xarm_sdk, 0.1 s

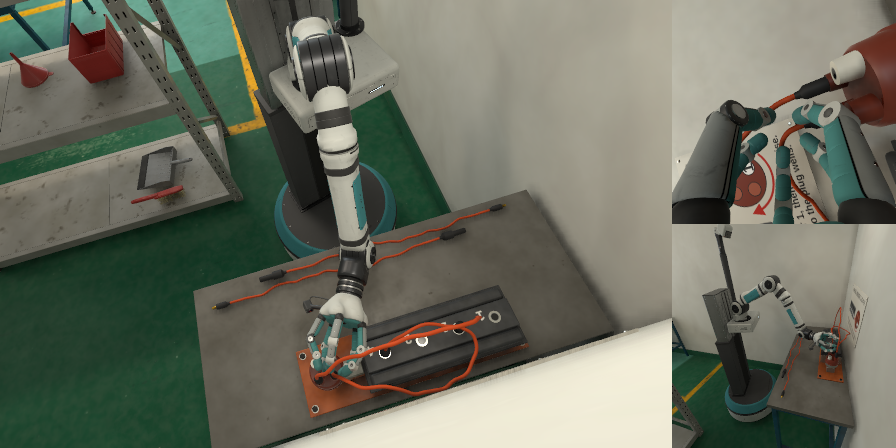R 742 -360 1014, 72 -69 0, 67 70 -24, 40, tips 0 -28 147, 27 -9 147, 16 22 147, -17 22 147, -27 -8 147. Base. Camera 853 -335 1828, -42 16 -89, 52 85 -9
arm.set_servo_cartesian([742.2, -359.8, 1014.4, -89.8, 76.0, -133.8])
arm.set_gripper_position(215)
arm.move_thumb(0.0, -28.4, 147.0)
arm.move_index(27.2, -8.8, 146.6)
arm.move_middle(16.3, 22.2, 146.9)
arm.move_ring(-17.3, 22.0, 146.9)
arm.move_little(-26.8, -8.4, 146.8)
base.move(0.0, 0.0, 0.0)

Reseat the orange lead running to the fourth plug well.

arm.set_servo_cartesian([748.7, -364.3, 1012.8, -90.2, 75.1, -134.1])
arm.set_gripper_position(210)
arm.move_thumb(0.0, -26.9, 147.0)
arm.move_index(26.8, -8.8, 146.4)
arm.move_middle(15.3, 21.3, 146.9)
arm.move_ring(-15.5, 21.6, 146.9)
arm.move_little(-25.8, -8.4, 146.8)
